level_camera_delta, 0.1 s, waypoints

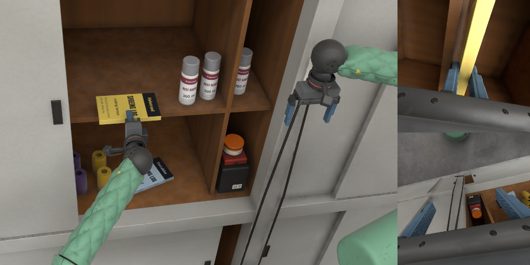R 402 854 1039, 0 100 0, -97 0 -23, 110. L -111 1052 1213, -22 3 97, -1 -100 3, 18. Camera 1548, 7 67 74, 99 -11 0

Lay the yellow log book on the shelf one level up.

R500500500500500500500 L497512515503500501482
